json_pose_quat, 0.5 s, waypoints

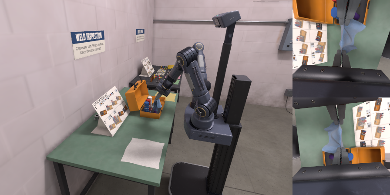R 413 -109 259, 46 38 -80, 87 0 50, 2. L 413 -19 260, 50 -10 -86, -87 0 -50, 3. Base. Camera 194 1192 804, 23 -89 -40, -97 -26 2
{"right": {"position": [0.413, -0.109, 0.259], "rotation": [0.049, 0.635, 0.705, 0.311], "gripper": 0.002}, "left": {"position": [0.413, -0.019, 0.260], "rotation": [0.146, -0.673, 0.692, -0.218], "gripper": 0.003}, "base": [0.000, 0.000, 0.000]}

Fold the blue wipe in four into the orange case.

{"right": {"position": [0.413, -0.111, 0.259], "rotation": [0.048, 0.636, 0.705, 0.310], "gripper": 0.003}, "left": {"position": [0.413, -0.020, 0.260], "rotation": [0.147, -0.673, 0.692, -0.218]}, "base": [-0.005, -0.153, -0.002]}
